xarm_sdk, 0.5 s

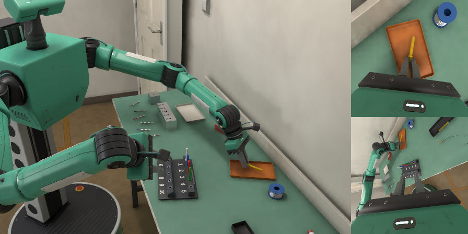R 719 -250 283, 12 72 -68, 38 -67 -64, 26. L 859 185 25, 44 -3 -90, -8 -100 0, 7. Camera 1077 -870 857, -38 77 -51, 89 45 1
right.set_servo_cartesian([718.6, -250.0, 283.1, -136.5, -20.7, 11.0])
right.set_gripper_position(198)
left.set_servo_cartesian([859.1, 184.8, 24.9, -180.0, -26.0, -4.6])
left.set_gripper_position(52)

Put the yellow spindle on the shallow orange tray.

right.set_servo_cartesian([718.4, -250.0, 283.3, -136.6, -20.7, 11.0])
left.set_servo_cartesian([858.7, 184.7, 14.7, -180.0, -26.1, -4.6])
left.set_gripper_position(0)
